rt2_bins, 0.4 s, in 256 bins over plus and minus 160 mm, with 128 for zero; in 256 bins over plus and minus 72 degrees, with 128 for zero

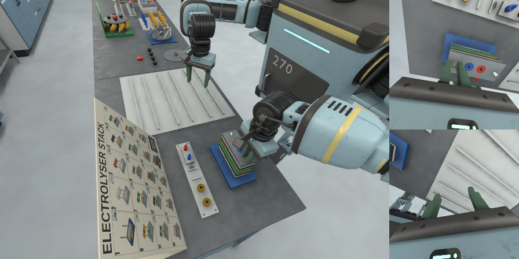R 381 -198 184, 1 1 -100, 60 -80 0, 65. L 392 160 130, 1 0 -100, -13 -99 0, 15. Base. Camera 713 333 619, -35 -54 -76, -88 48 6

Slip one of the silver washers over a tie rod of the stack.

0 128 128 128 128 128 128 105 128 128 127 128 128 128 228 128 128 128
